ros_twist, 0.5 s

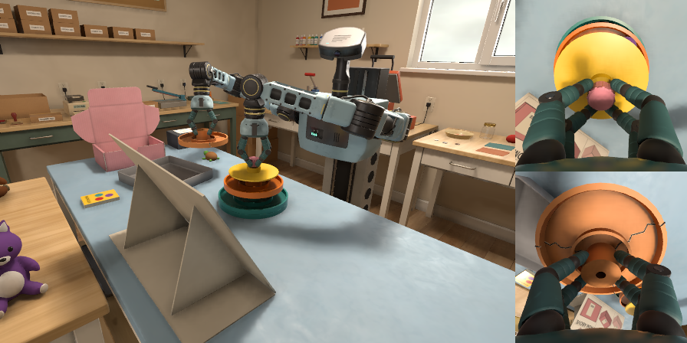R 483 -308 170, 11 15 -98, -81 59 0, 31, tips 18 -23 131, 19 25 131, -19 23 131, -19 -26 131. L 508 6 142, 0 0 -100, -74 67 0, 21, tips 19 19 130, 19 -18 132, -19 -11 131, -19 12 129. Base. Camera 1081 627 438, -64 -67 -37, -73 68 2

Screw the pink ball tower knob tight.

right_twist: {linear: {x: 0.000, y: 0.000, z: 0.000}, angular: {x: 0.00, y: 0.00, z: 0.00}}
right_gripper: {position: 0.016}
right_thumb: {thumb_x: 0.000, thumb_y: 0.000, thumb_z: 0.000}
right_index: {index_x: 0.000, index_y: 0.000, index_z: 0.000}
right_middle: {middle_x: 0.000, middle_y: 0.000, middle_z: 0.000}
right_ring: {ring_x: 0.000, ring_y: 0.000, ring_z: 0.000}
left_twist: {linear: {x: 0.000, y: -0.001, z: 0.001}, angular: {x: 0.01, y: 0.00, z: 2.03}}
left_gripper: {position: 0.031}
left_thumb: {thumb_x: 0.000, thumb_y: 0.002, thumb_z: -0.001}
left_index: {index_x: 0.000, index_y: -0.008, index_z: -0.002}
left_middle: {middle_x: 0.000, middle_y: -0.020, middle_z: 0.000}
left_ring: {ring_x: 0.000, ring_y: 0.014, ring_z: 0.000}
cmd_vel: {linear: {x: 0.000, y: 0.000}, angular: {z: 0.000}}
